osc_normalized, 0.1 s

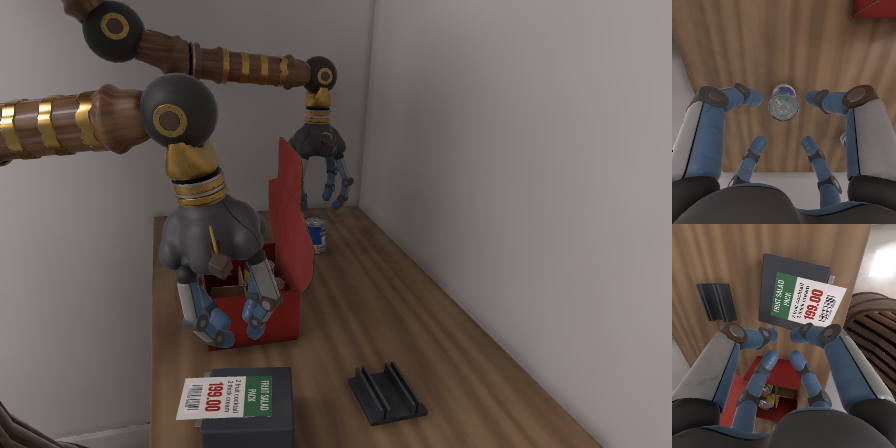R 493 -342 152, 21 0 -98, -69 71 -15, 32, tips 0 -26 179, 25 0 179, 0 25 178, -26 0 179. L 752 177 133, 0 -6 -100, -71 -70 5, 90, tips 0 55 179, 55 0 179, 0 -55 179, -55 0 179. Base. Camera 415 -928 532, 31 88 -37, 95 -31 6

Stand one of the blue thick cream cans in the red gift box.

[0.000, 0.000, 0.000, 0.000, 0.000, 0.000, 0.68, 0.000, 0.000, 0.000, 0.000, 0.000, 0.000, 0.000, 0.000, 0.000, 0.000, 0.000, 0.000, 0.001, -0.002, -0.074, 0.000, 0.000, 0.000, 0.08, 0.000, 0.000, 0.000, 0.000, 0.000, 0.000, 0.000, 0.000, 0.000, 0.000, 0.000, 0.000, 0.000, 0.000, 0.000]
